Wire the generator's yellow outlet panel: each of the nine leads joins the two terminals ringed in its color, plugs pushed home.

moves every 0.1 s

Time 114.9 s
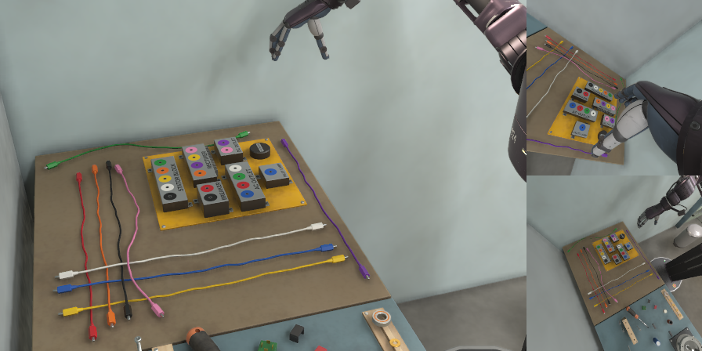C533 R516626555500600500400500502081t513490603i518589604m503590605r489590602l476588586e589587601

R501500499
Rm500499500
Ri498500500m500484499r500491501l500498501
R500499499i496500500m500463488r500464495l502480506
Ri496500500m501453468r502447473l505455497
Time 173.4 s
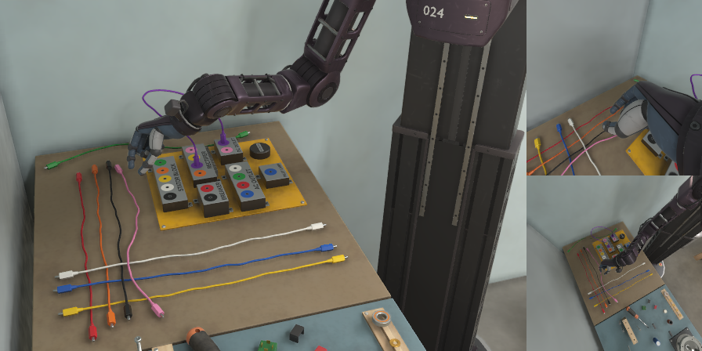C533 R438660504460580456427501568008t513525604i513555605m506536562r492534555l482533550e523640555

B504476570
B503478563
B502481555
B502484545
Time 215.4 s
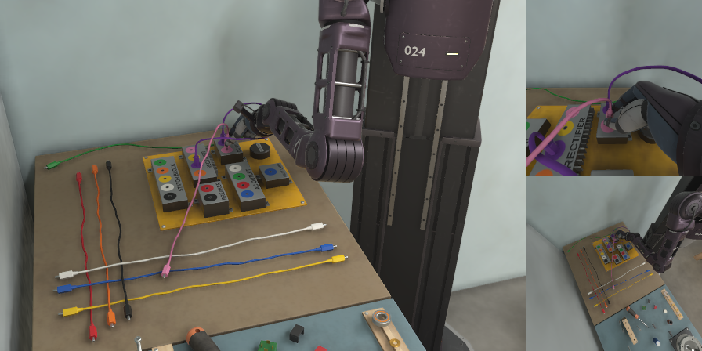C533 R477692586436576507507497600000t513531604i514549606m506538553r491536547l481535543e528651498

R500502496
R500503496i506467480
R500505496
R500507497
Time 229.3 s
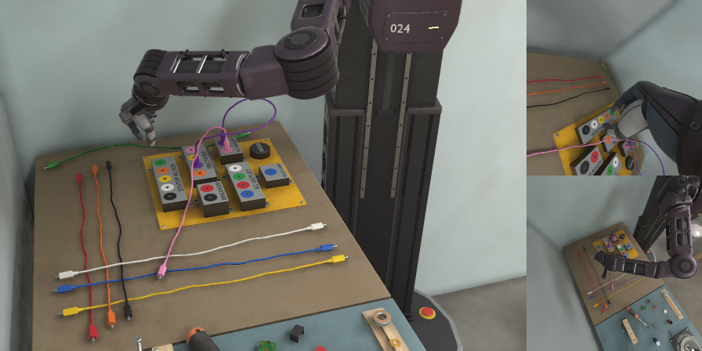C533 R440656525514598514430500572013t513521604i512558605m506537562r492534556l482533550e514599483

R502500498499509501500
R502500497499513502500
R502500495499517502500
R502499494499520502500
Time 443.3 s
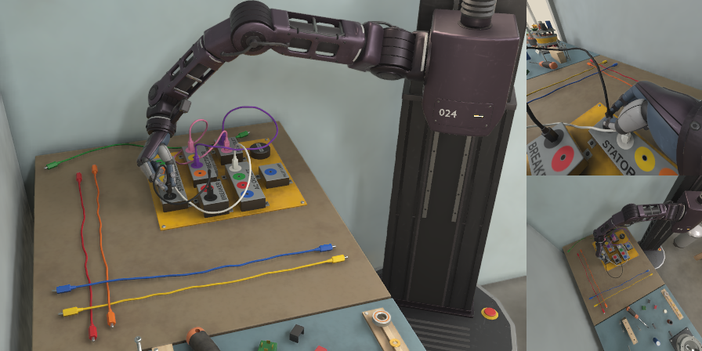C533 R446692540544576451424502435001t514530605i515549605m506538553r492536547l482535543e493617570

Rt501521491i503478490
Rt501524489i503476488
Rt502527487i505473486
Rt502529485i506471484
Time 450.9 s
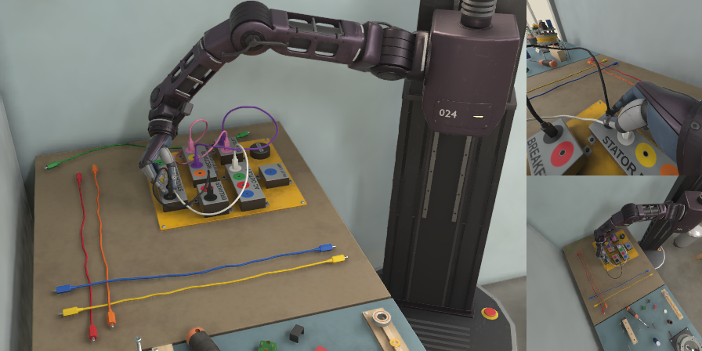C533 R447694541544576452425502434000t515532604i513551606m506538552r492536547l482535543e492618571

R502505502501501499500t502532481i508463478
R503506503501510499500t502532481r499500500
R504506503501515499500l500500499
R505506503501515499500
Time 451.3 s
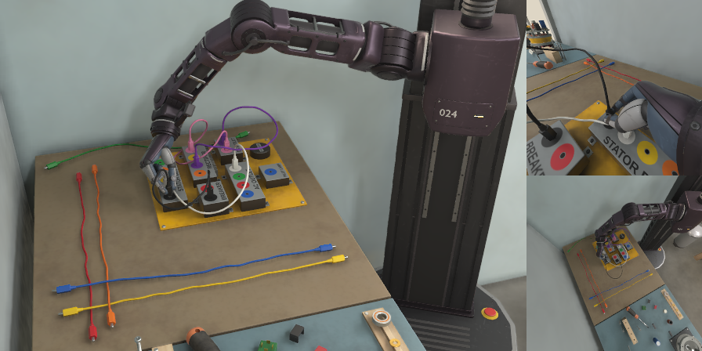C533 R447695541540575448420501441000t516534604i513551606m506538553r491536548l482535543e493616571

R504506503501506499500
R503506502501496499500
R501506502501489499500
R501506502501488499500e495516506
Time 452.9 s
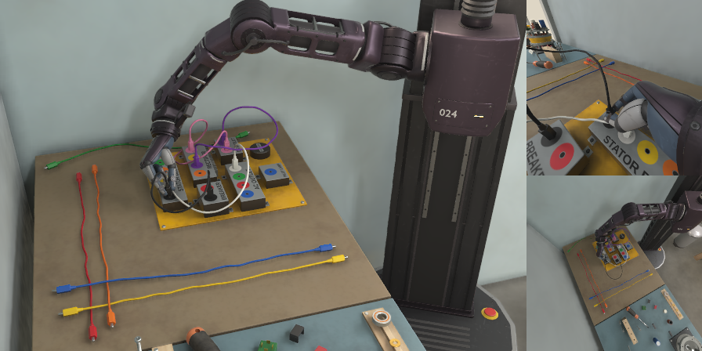C533 R447695541539576448419501441000t517536603i513553607m506538553r491536547l481535543e493616571

R505506504501506499500
R503506503501496499500
R502506503501489499500
R502506503502488499500e495515507
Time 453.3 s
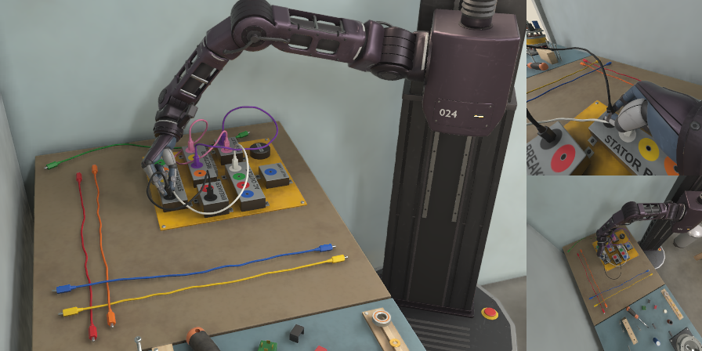C533 R447695541538575447418501442000t517537602i513554607m506538553r491536547l481535543e493616571

R502506503502491499500
hold
hold
hold
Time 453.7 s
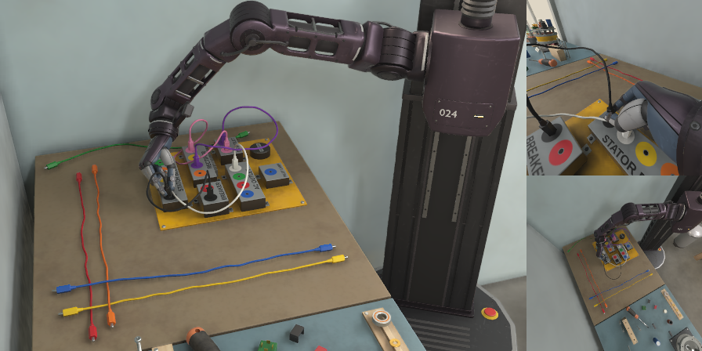C533 R446695541543576451424501435000t518538602i513554607m506538553r491536547l481535543e492619573

hold
R503506503501497499500
R503506503501496499500
R504506504501501499500
R506506504501509499500
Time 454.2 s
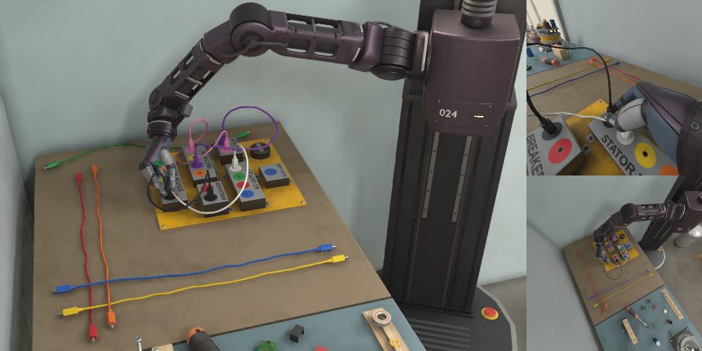C533 R446695541544576452426501433000t518538602i513554607m506538553r491536547l481535543e492619573

R507506504501515498500
R507506504501515498500
R505506504501506499500
R503506503502496499500
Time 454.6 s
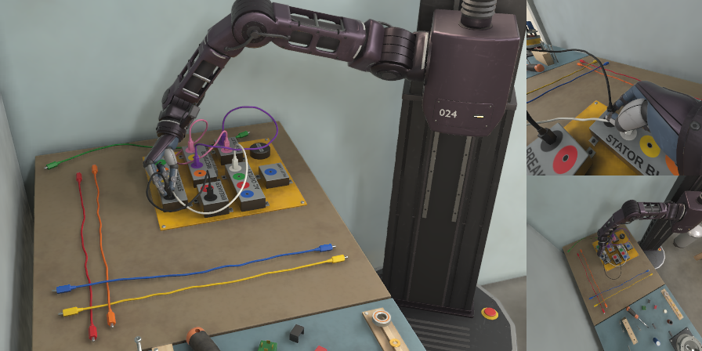C533 R447695541536575445416501446000t517539602i513556607m506538553r491536547l481535543e493614572

R502506503502489499500
R502506503502488499500
R502506504501492499500t501525485i508458477m500500499r500501499
hold
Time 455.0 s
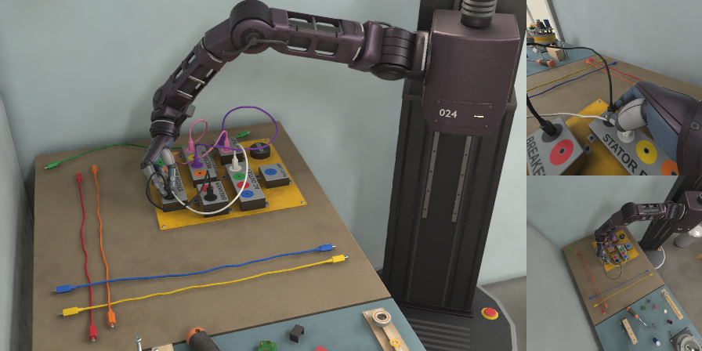C533 R447695541542576451424501436000t517539602i513556607m506538553r491536547l481535543e492618572

hold
R504506503
hold
R504506503502498498500
R504506503501495498500
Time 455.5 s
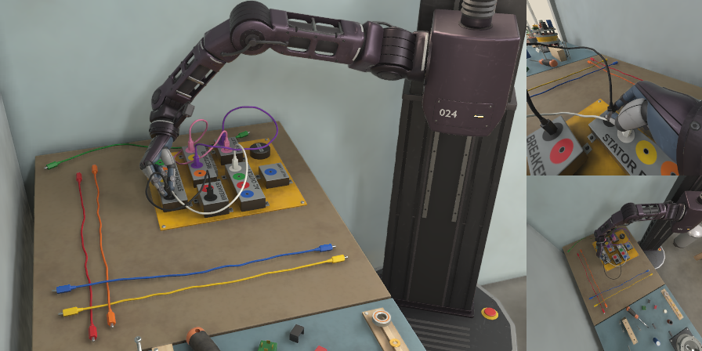C533 R447695541543576451424501435000t517539602i513556607m506538552r491537547l481535542e492618573

R504507503501498499500
R505507504501505499500
R507507504502513499500
R507507504502516498500e504485502
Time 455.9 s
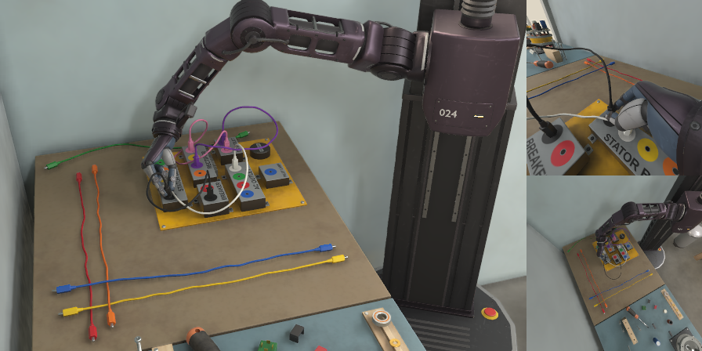C533 R447695541541576448421500438000t518540602i513556607m506538552r491537547l481535542e492617572

Re502492502
R505507504501500498500
R504507504502492499500
R503507504502488499500
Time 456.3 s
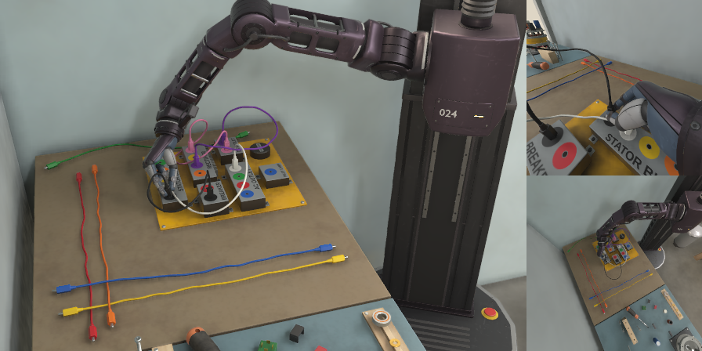C533 R447695541539576448420501440000t517540602i513557607m506539552r491537547l481535542e493615573

R503507504502490499500
hold
R504507504501498498500
hold
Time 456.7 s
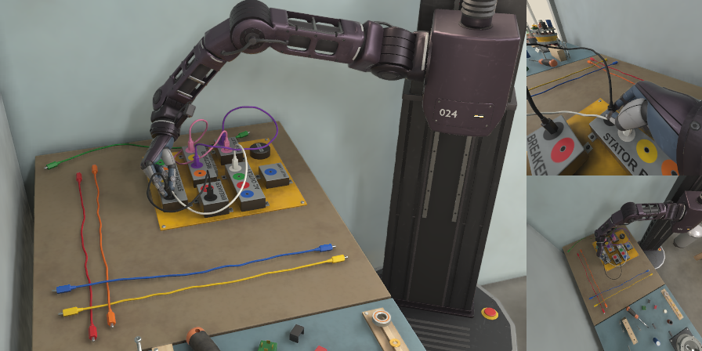C533 R447695542543576451424501435000t518541601i513557607m506538552r491537547l481535542e492618573

hold
R504507504502497499500
R504507504502495499500
R505507504501501499500
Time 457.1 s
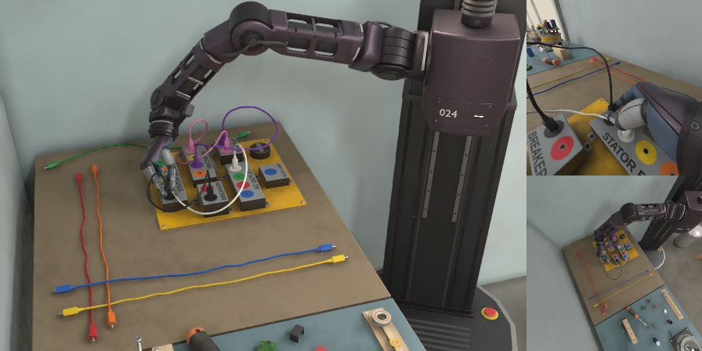C533 R447695542544576452426500432000t518541601i513558607m506538552r491537547l481535542e492619573

R506507504501510498500
R507507504501515498500
R507507504502515498500
R506507504502506499500e501496503
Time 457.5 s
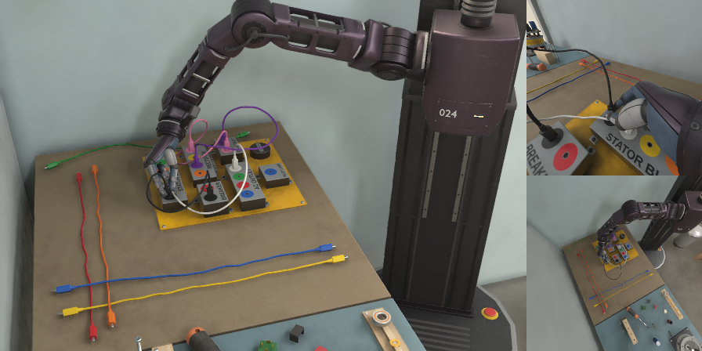C533 R447695541537575445417500445000t517541601i513557607m506539552r491537547l481535542e493615573

R505507505502496499500
R503507505501489498500
R503507505502488498500
hold
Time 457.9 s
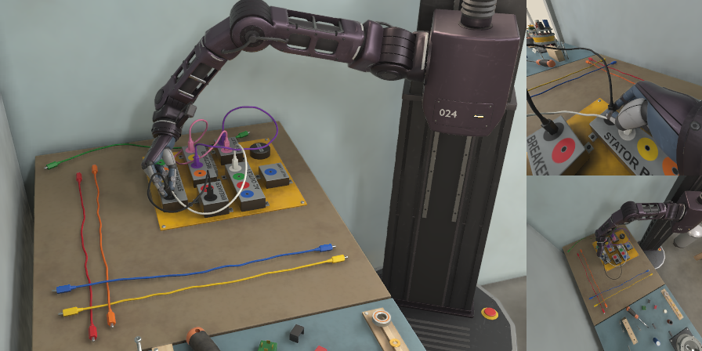C533 R447695542542576450423501436000t518542601i513558607m506539552r491537547l481535542e492617574

R504507504501497499500
hold
hold
R504507504502497498500
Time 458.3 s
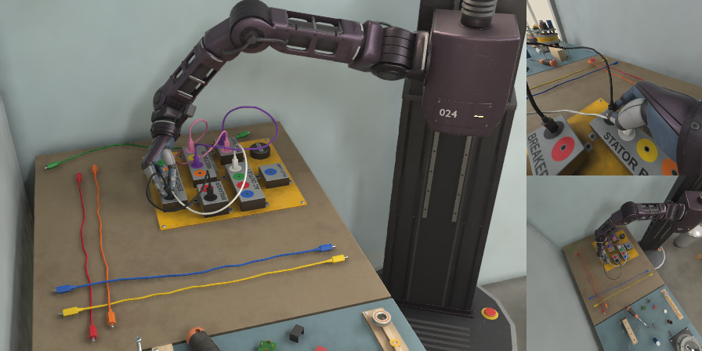C533 R447695542543576451424500435000t518542601i513558607m506538552r491537547l481535542e492618574

R504507505502495498500
R505507505501501498500
R506508505501510499500
R508508505501515499500
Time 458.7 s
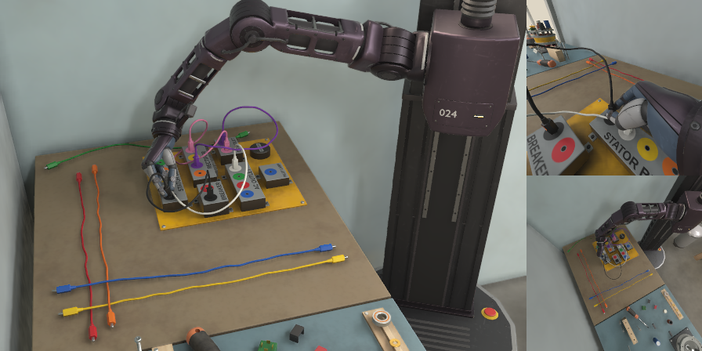C533 R447696542540576448421500439000t518542601i513558607m506539552r491537547l481535542e492617574

R508508504502515498500
R506508505502506498500
R504508505502496498500
R503508506501490499500
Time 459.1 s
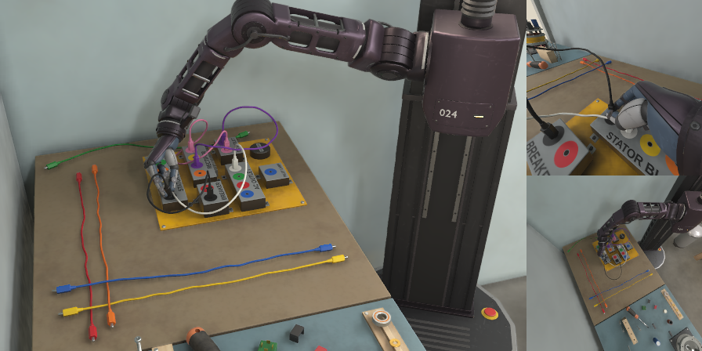C533 R448696541538576447418501443000t518543601i512559607m506540552r491537547l481535542e493615573

R503507506501489499500
R503507506501492498500
R504507505
hold
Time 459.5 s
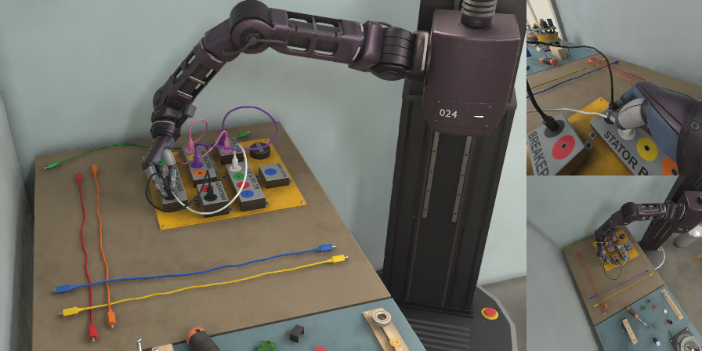C533 R448696542543576451424501435000t518543600i512559607m506539552r491537547l481535542e492618573

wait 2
R504507505501497499500
R504508505501496499500e497509507
R505508505501502498500
R506508505501510498500
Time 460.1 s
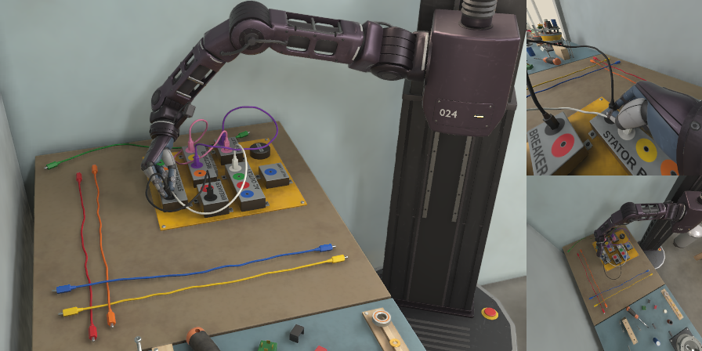C533 R448696542544576452426500433000t519544600i512560607m506539552r491537547l481535542e492619574

R508508505501515498500
R508508505501515498500
R507508506502507498500
R505508506502497498500
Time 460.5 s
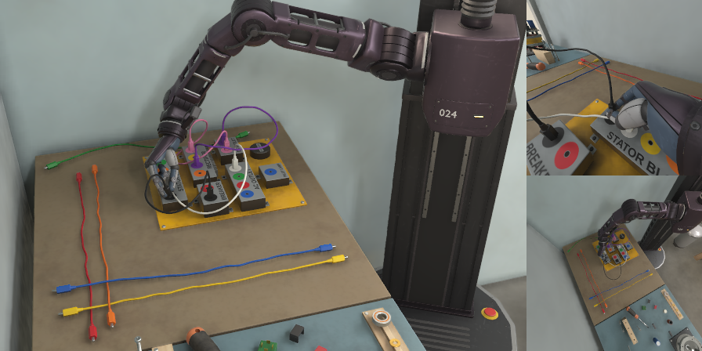C533 R448696541536576446416501445000t519544600i512559607m506540553r491537547l481535542e493614574

R504508506501490499500
R503508507501488499500
hold
R504508506501497498500
